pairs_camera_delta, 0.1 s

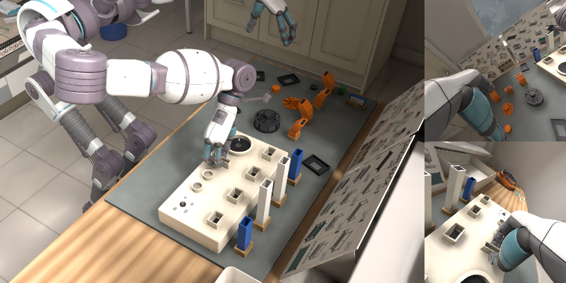R 22 50 1393, -1 73 68, -55 56 -62, 11, tips 22 41 153, 30 72 154, 6 73 154. L 187 -358 1572, -1 73 68, -83 -38 40, 119, tips 22 14 152, 30 -130 154, 6 -130 154. Base. Camera 1077, 1 -73 -68

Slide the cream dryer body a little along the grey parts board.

R: position x=+0 y=-1 z=+0 grip=-11 thumb thumb_x=+2 thumb_y=+24 thumb_z=-9 index index_x=+0 index_y=-16 index_z=-6 middle middle_x=+0 middle_y=-8 middle_z=-4 | L: position x=+0 y=+0 z=+0
